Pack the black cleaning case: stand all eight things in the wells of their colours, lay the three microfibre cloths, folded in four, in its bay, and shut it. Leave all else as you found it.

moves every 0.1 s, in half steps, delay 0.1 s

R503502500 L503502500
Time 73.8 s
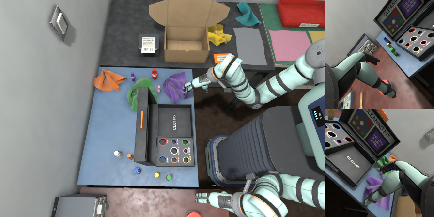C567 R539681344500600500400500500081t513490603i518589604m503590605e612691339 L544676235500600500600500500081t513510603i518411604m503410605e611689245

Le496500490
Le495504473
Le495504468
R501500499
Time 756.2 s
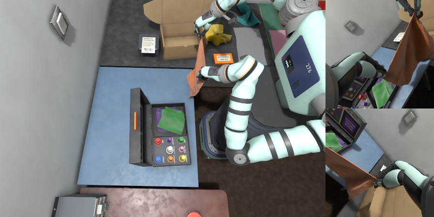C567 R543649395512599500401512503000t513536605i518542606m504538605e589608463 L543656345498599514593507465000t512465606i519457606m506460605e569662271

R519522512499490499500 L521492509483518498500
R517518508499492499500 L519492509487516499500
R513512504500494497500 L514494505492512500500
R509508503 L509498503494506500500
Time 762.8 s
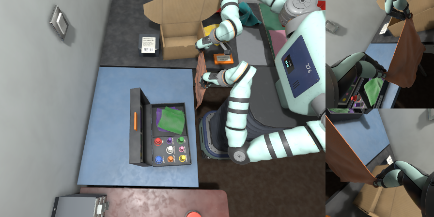C567 R549676399514593534401514503000t513536605i518542606m504538605e579620456 L550675348500600500589499454000t512465606i519458606m506460605e574669273

R476530502500500506500 L475530501
R473530499500502506500 L473530499
R473530499500502508500 L470530499
R473530499500500508500 L470530499
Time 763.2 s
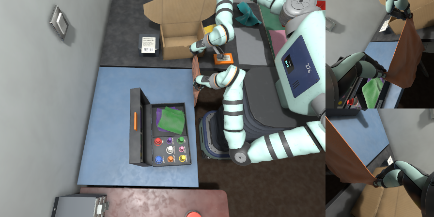C567 R543682400511594533401511504000t513536605i518542606m504538605e579625456 L544682349500600500589500455000t512465606i519458606m506460605e576671272

R473528499500500508500 L473530499500498500500
R473528499499500507500 L473528499
R472528501499500507500 L472528498
R472526501500500508500 L472526498
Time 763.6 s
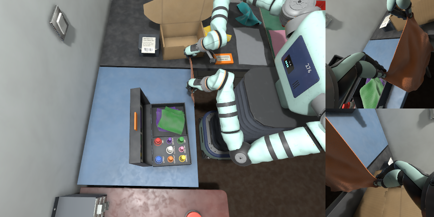C567 R536689400506594533400505505000t513536605i518542606m504538605e578631454 L536689349501600500590499456000t512465606i519458606m506460605e577672271

R472522498499500507500 L470522499
R472518498 L470516499
R470512499500500503500 L470512499
R470508499 L470510499501498501500
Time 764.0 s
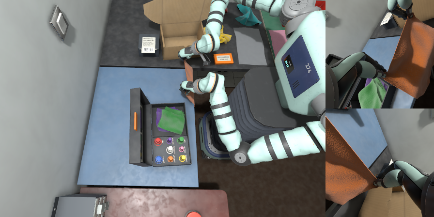C567 R529694400503595533400502505000t513536605i518542606m504538605e577635453 L529693348501600500590499456000t512465606i519458606m506460605e576671272

R470504499500500503500 L470506499
R469504498 L470504499
R469506498 L469504498
R469504501 L469504498
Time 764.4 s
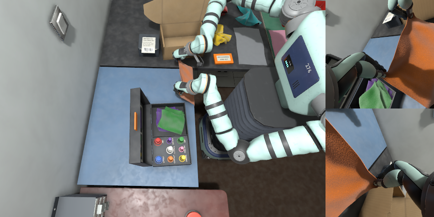C567 R521695400502595533400501505000t513536605i518542606m504538605e576636450 L521695349500600500590500457000t512465606i519458606m506460605e574669273

R470504499 L469504498
R470506499 L470506499
R469506498 L470506499
R469504498 L469504501500498500500
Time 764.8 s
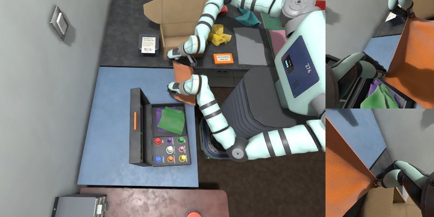C567 R513696400502595533400501505000t513536605i518542606m504538605e574637448 L514696348500600500590500457000t512465606i519458606m506460605e572667275

R469504501 L470504499
R470504499 L470504499
R474504498 L473504499
R479504499 L477504498
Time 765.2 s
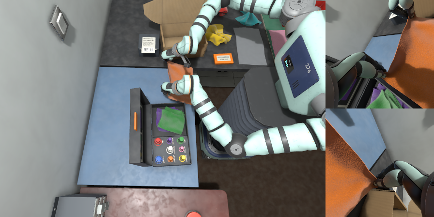C567 R506697400502595533400501505000t513536605i518542606m504538605e571638444 L506697349501600500591499458000t512465606i519458606m506460605e570664278

R486502497 L486502497
R493500499 L493502499
R497500500
hold
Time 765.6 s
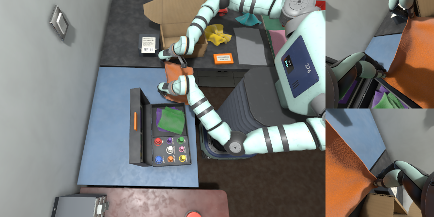C567 R503697400502595533400500505000t513536605i518542606m504538605e570639442 L503697349501600500591499458000t512465606i519458606m506460605e569663280

hold
hold
hold
hold
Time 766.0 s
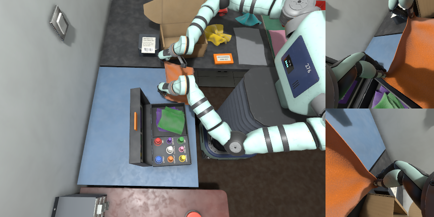C567 R503697400502595533400500505000t513536605i518542606m504538605e570639442 L503697349500600500591500458000t512465606i519458606m506460605e569663280

hold
hold
hold
hold
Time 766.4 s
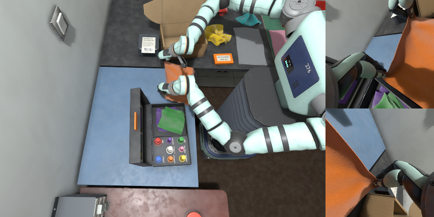C567 R503697400502595533400500505000t513536605i518542606m504538605e570639442 L503697349500600500591500458000t512465606i519458606m506460605e569663280

hold
hold
hold
hold
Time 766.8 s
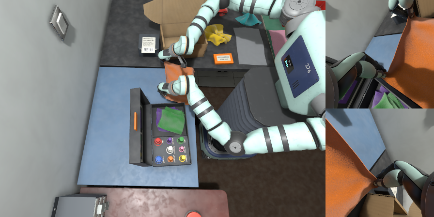C567 R503697400502595533400500505000t513536605i518542606m504538605e570639442 L503697349500600500591500458000t512465606i519458606m506460605e569663279

hold
hold
L500500497
R499500499 L499500499
R494500500 L494502500
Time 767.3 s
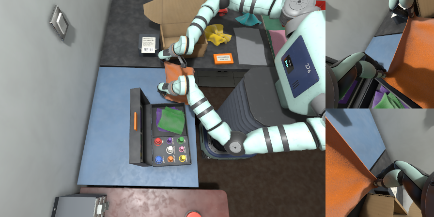C567 R503697400502595533400500505000t513536605i518542606m504538605e570639442 L503697348501600500591500458000t512465606i519458606m506460605e569663279

R492502500 L492502500
R490502499 L489500500
R489500500 L489500500
R489500500 L490500499
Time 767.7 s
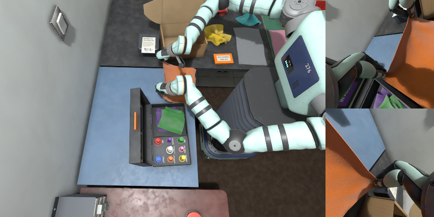C567 R500697400502595533400500505000t513536605i518542606m504538605e570639441 L500697349501600500591499458000t512465606i519458606m506460605e568662281

R492500500 L492500500
R494500500 L494500500
L497500500
hold
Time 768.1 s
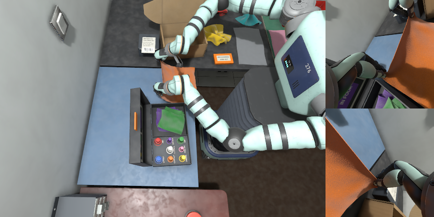C567 R498697400502595532400500505000t513536605i518542606m504538605e569639440 L498697349501600500591499458000t512465606i519458606m506460605e567660282

R501500499
hold
hold
R507500498500500503500 L507500498500500503500
R511498497 L511498497502500504500
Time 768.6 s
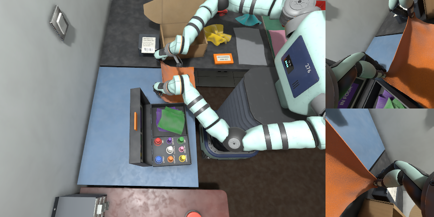C567 R498697400502595533400500505000t513536605i518542606m504538605e569639440 L498697349501600500591500458000t512465606i519458606m506460605e567660282

R518496498500500506500 L518496498503500506500
R527494498500500508500 L525496497504500507500
R534492496502500510500 L532492495504500510500
R537490496502500513500 L537492496504500510500
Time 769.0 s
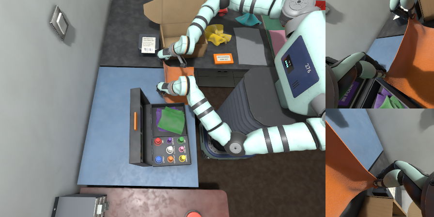C567 R502696400496594533400495505000t513536605i518542606m504538605e571639443 L502696349495600502591506458000t512465606i519458606m506460605e569663279

R540490496502500513500 L537492496504500510500
R538490498500502511500 L537492496506500511500
R538490498500502511500 L540492496506500511500
R540490496502500513500e512498514 L538494495506500511500
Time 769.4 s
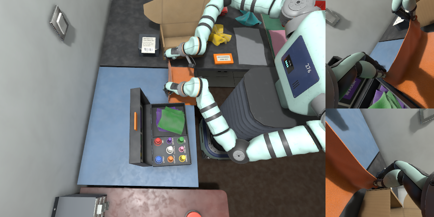C567 R510693400487594533401485505000t513536605i518542605m504538605e574640448 L510694348486599506590515458000t512465606i519458606m506460605e574668273

R538494495502500513500e510500513 L537496496506500511500
R538498498502500513500e512506511 L538498498506500511500
R538502498503500511500 L537504496503500511500
R537506496502502510500 L537508496503500511500e522516483
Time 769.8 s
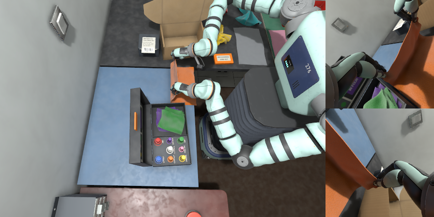C567 R517692399479592533403476505000t513536605i518542605m504538605e577640451 L517692348478597510588524459000t512465606i519458606m506460605e579674269

R538514495500502511500 L537512496506500511500
R538516495500502511500 L537516496506500511500
R538516498500502511500 L535518495503500511500
R537516496502500510500 L534518496503500511500
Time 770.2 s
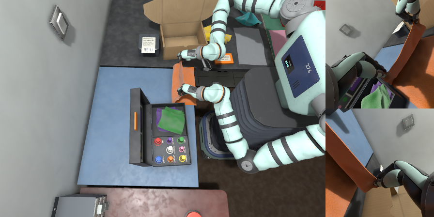C567 R526694399471589534406467506000t513536605i518542605m504538605e581645452 L525695348469594514585534460000t512465606i519458606m506460605e586679265

R532514498502500510500 L531514496504500510500
R527512498502502510500 L527512498503500508500
R520510497 L518510498502500507500
R513506498500500503500 L513506498502500504500
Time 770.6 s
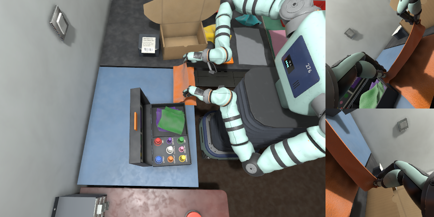C567 R533697398465587535408460506000t513536605i518542605m504538605e584651453 L531698347462591516583541461000t512465606i519458606m506460605e592683263

Re497496500
hold
hold
hold
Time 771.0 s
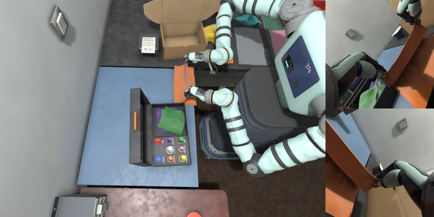C567 R533697398464587535409460506000t513536605i518542605m504538605e585652453 L532698347461591516582542462000t512465606i519458606m506460605e594684262

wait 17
R504504498 L504504498
R506506500 L506506500
R508510500 L507510498
R511512497 L510512498e503500497
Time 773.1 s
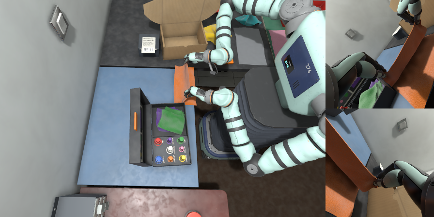C567 R534698398464587535409460506000t513536605i518542605m504538605e585652453 L533698347461591516582542461000t512465606i519458606m506460605e594684262

R514516497501500501500 L513516498499498501500e506500497
R516518498 L516518498e510504498
R516520498 L517518500
R516520498 L516520498
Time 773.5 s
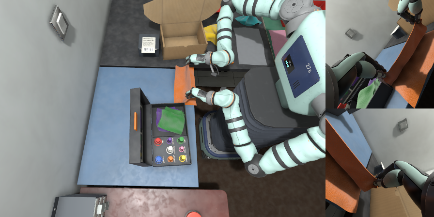C567 R536701398464586535409459506000t513536605i518542605m504538605e586654453 L535702347460591515582542462000t512465606i519458606m506460605e596685262

R516520498 L516520498499500501500
R514522500500502500500 L514520500
R513522498 L513522498
R511522497500502500500 L511522497499498501500
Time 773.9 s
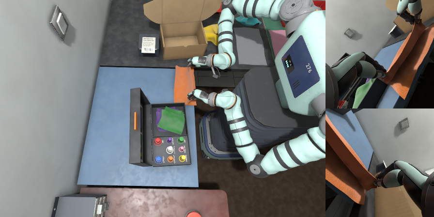C567 R539705398464586535409459506000t513536605i518542605m504538605e588657452 L538705347460591514582542462000t512465606i519458606m506460605e599687262

R511524497e500508494 L510522498
R510524498 L510522498
R508520500 L510520498499500499500
R507516498 L506516497
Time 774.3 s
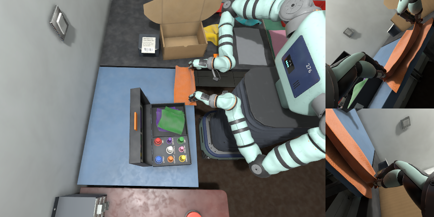C567 R541711398464586536409459507000t513536605i518542605m504538605e589660451 L540710347459590513582543462000t512465606i519458606m506460605e602688262

R504512498 L504512498
R501508499 L503508500
R501504499 L501504499
hold
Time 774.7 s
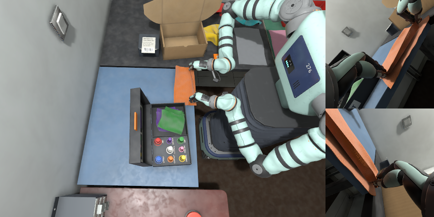C567 R542713398465586536409460507000t513536605i518542605m504538605e589661451 L541713347460591513582542462000t512465606i519458606m506460605e603689262

hold
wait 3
R501502501
hold
hold
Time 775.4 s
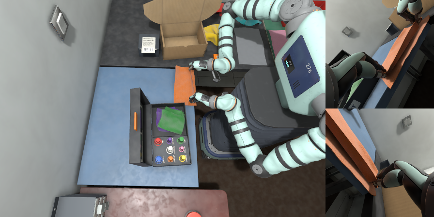C567 R542713398465586536409460507000t513536605i518542605m504538605e589661451 L541713347460591513582542462000t512465606i519458606m506460605e603689262

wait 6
Rt502525488i498482491m501493495 Lt504472487i496518491m499507496
Rt501513494i499492496m500502498 Lt502484494i498508496m498499498
Rt500494498i500508500m500515500 Lt501504499i499492500m498489501
Rt499483500i501516501m500517501 Lt500516500i499483501m498483501
Rt500481500i500519500m501519501 Lt501518498i499481499m498483500
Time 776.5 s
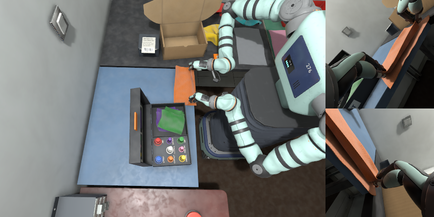C567 R542713398465586536409460507000t513536605i518543606m503539605e589661451 L541713347460591513582542462000t512465605i519456606m505459605e603689262

Rt500485500i500514499m501513500 Lt501515499i499487499m499488500
Rt500494500i499505499m500507500 Lt500507499i499496499m499495500
Rt500499500m500502500 Lt500502500
hold
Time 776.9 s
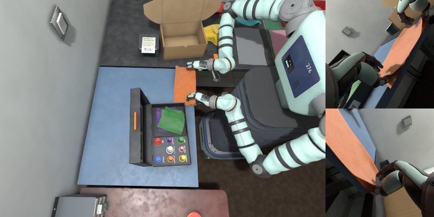C567 R542713398465586536409460507030t513518604i518561605m504560605e590661451 L541713347460591513582542462029t513481604i518439605m503440605e603689262

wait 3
R504502498 L503502500
R507502498 L506502500
R513502498 L510502498
R517502500 L514502500
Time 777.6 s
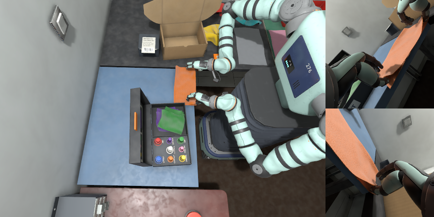C567 R543713398465586536409460507029t513519605i517560605m504560605e590661451 L541713347460591513582542462029t513481604i517440605m503440605e603689262

R523504499 L518502498e504502496
R525504499 L521502498e506502494
R525500499499500499500 L523502499
R523498499498498496500 L523502499
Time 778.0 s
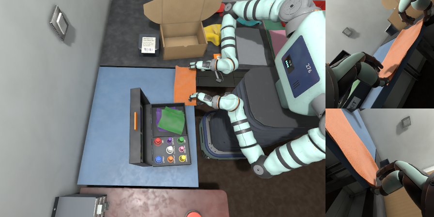C567 R546714398464586536409459507029t513519605i517560605m504560605e592663452 L544713347460591513582542462029t513481604i517440605m503440605e605690261

R517490500494494492500e495474514 L520498500500504497500
R510480501490492485500 L517492500498508496500
R501472501488488480500 L513484498498512493500
R497468500487484479500 L508478497500516489500
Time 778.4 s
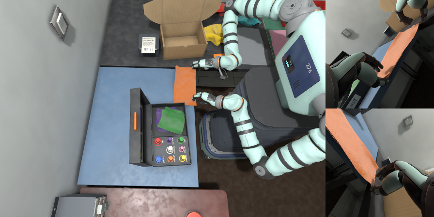C567 R551711398469590530406466505029t513519605i517560605m504560605e592658455 L549712347462591513582540459029t513481604i517440605m503440605e606690260

R493462499488482480500 L503472497498520487500
R487460499490478485500 L499470499495522487500
R483460498490474487500 L494470500494524486500
R480458498491472489500 L489468500494524489500e437450482
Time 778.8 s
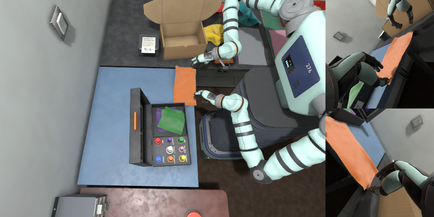C567 R550704398479596520402479496029t513519605i517560605m504560605e591642462 L550707347471594516579533449029t513481604i517440605m503440605e599685256

R477458498493472490500 L484468499493524490500
R476458496491470492500 L480468498490524490500
R476458496491470492500e514430514 L480468498490524490500
R477458498493470493500 L482468499491522492500
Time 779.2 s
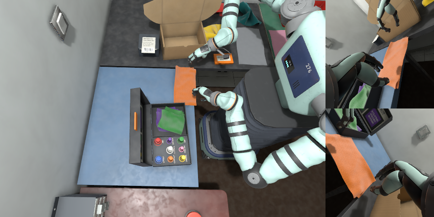C567 R544694397484598508405487473029t513519605i517560605m504560605e593627466 L546699347483597514569522431029t513481604i517440605m503440605e586673252

R477458498493472493500 L480470500491522492500
R479458496491472492500 L482472499491522492500
R480464495491474492500 L484474499494520492500
R482470496494478494500 L487480499496516493500
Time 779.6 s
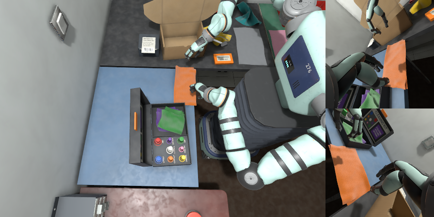C567 R540685396488599501411490455029t513519605i517560605m504560605e596615468 L543693347491599510559514420029t513481604i517440605m503440605e576661252

R489478497496486496500 L493486499497510497500
R496488499497492497500 L497492497499506499500
R499494499 L501498499499502499500
L501500499
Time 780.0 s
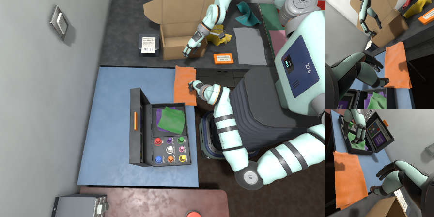C567 R536679395493600495418491444029t513519605i517560605m504560605e597610468 L540689347495600508550509414029t513481604i517440605m503440605e572655252

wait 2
R503502497
hold
L501504499500502500500t500505500i500494500m500494500
L500506500500504500500t500511500i500489500m500489500
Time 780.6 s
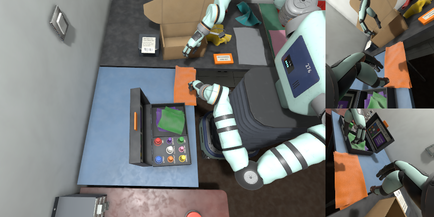C567 R536679395493600495418492443029t513519605i517560605m504560605e597610468 L540688346496600507550508414029t513481604i517440605m503440605e572655252

L497512500500508500500t500510500
L493522499500512500500
L490530499497516500500
L487534502497522500500
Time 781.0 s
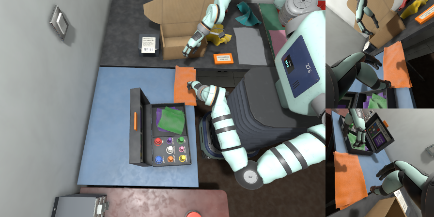C567 R536679395493600495418492443029t513519605i517560605m504560605e596610468 L539690347496600507546508411047t513490604i517430605m503431605e572655252

L486536500499524499500
L486536500499522499500
L489536500499520501500
L492536500499518501500
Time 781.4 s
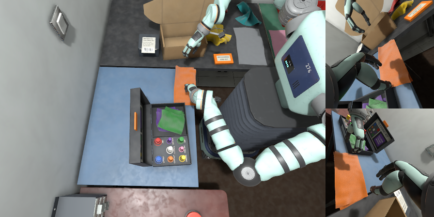C567 R536679395493600495418492443029t513519605i517560605m504560605e596610468 L536698347498600506531506405050t513492604i517429605m503429605e571656255

L496532499499514499500
L499530499499510499500
L500530497499506501500
L500528497499504501500
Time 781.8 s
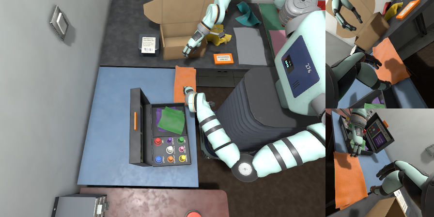C567 R536679395493600495418492443029t513519605i517560605m504560605e597610468 L534706347500600505518505402050t513492604i517429605m503429605e571658258

L501526499500504500500
L500524500500504500500
L499520499
L501518499
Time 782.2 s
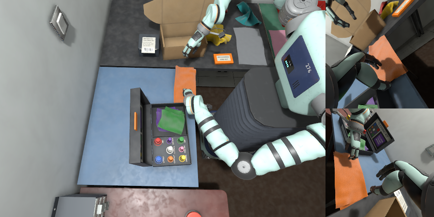C567 R536679395493600495418492443029t513519605i517560605m504560605e597610468 L533712347500600504514504401050t513492604i517429605m503429605e572661260

L501516499
L501512499
L501510499
L501508499
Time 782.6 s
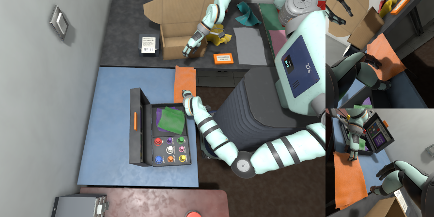C567 R536679395493600495418492443029t513519605i517560605m504560605e597610468 L533715347500600504514504401050t513492604i517429605m503429605e572662261

hold
L500504497
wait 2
L501504501t500496500i500503500m500503500
L500504503t500494500i500505500m500505500
